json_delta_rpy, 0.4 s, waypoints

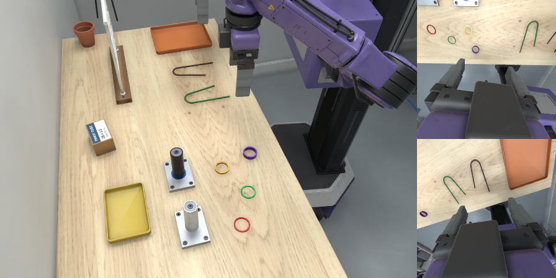R 454 84 191, 0 0 -100, 0 -100 0, 94. L 395 407 215, 0 0 -100, 0 -100 0, 94. Base. Camera 510 998 691, -5 -66 -75, -100 8 0

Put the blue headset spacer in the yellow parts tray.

{"right": {"position": {"x": -1.3, "y": 0.1, "z": 0.6}, "rotation": {"roll": 0.0, "pitch": -0.1, "yaw": 0.0}}, "left": {"position": {"x": -1.2, "y": 0.0, "z": 0.5}, "rotation": {"roll": 0.0, "pitch": -0.1, "yaw": 0.0}}, "base": {"forward": 84.6, "left": 0.0, "turn_left": 0.0}}
